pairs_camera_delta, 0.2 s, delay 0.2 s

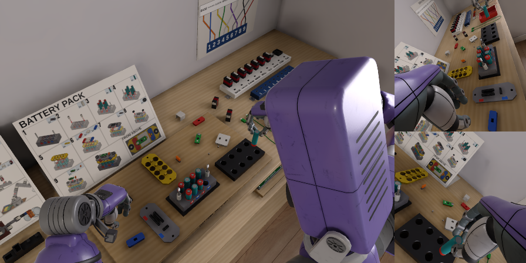R 197 -1 991, -3 68 74, -81 -45 38, 11, tips 15 34 124, 24 61 125, 6 60 125, -10 41 58. L -195 213 756, -3 68 74, -30 69 -65, 19, tips 15 -30 124, 24 -63 125, 6 -64 125, -10 -40 66. Base. Camera 889, 3 -68 -73

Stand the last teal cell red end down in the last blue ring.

R: position x=-79 y=+25 z=-60 rotation rx=+0.0 ry=+3.2 rz=+2.8 grip=-11 thumb thumb_x=+2 thumb_y=+10 thumb_z=-3 index index_x=-1 index_y=-6 index_z=-2 middle middle_x=+0 middle_y=-4 middle_z=-2 ring ring_x=+0 ring_y=+1 ring_z=-1 | L: position x=+0 y=+0 z=+0 grip=+1 thumb thumb_x=+0 thumb_y=+0 thumb_z=+0 index index_x=+0 index_y=+0 index_z=+0 ring ring_x=+0 ring_y=+0 ring_z=+0 | base forward=+0 left=+0 turn_left=+0.0
